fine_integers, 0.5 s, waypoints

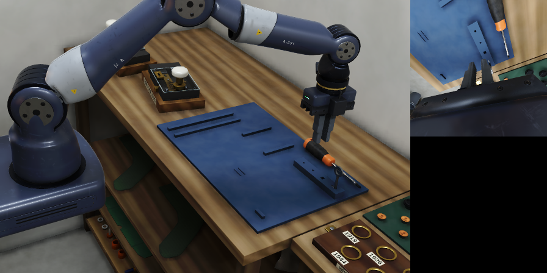R 628 -243 135, -1 -3 -100, 99 -13 0, 14. Base. Camera -147 -972 755, 45 72 -53, 87 -50 7
62810,-24252,13486,23476,20584,-455,1359,0,0,0

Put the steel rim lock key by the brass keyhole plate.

64270,-30416,10290,21837,22172,-442,1359,-20,12,-3
